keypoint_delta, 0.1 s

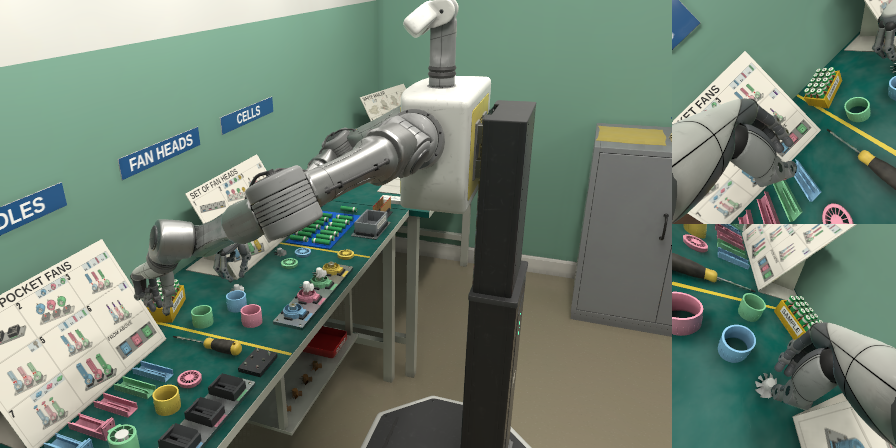R -323 808 1512, 0 100 0, -89 0 -46, 20, tips 16 33 134, 25 68 135, 7 70 135, -11 43 71. L -426 694 1156, 0 100 0, 79 0 -61, 22, tips 15 -32 134, 26 -69 135, 7 -70 135, -11 -44 71. Base. Camera 863, -1 40 92, 100 4 0

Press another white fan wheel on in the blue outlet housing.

R502519498496500498504499502t500501500i500499500m500500500r500500501 L500500500504500498497500503t500500500i500500500m500501500r500500500 B500500500
